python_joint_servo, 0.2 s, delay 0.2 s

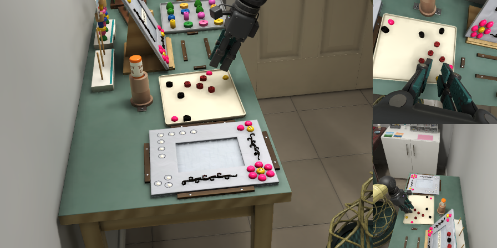R joints 121 49 75 135 87 76 -103, 585 -108 896, 41 7 -91, 17 -99 0, 23. Torso joints 423. Camera 409 1018 1510, 20 -79 -58, -98 -20 -6
arm.servo_j([2.120, 0.858, 1.311, 2.355, 1.514, 1.325, -1.801])
arm.gripper.move(0.023)
torso.move(0.423)

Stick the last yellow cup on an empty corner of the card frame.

arm.servo_j([2.091, 0.920, 1.275, 2.365, 1.466, 1.283, -1.895])
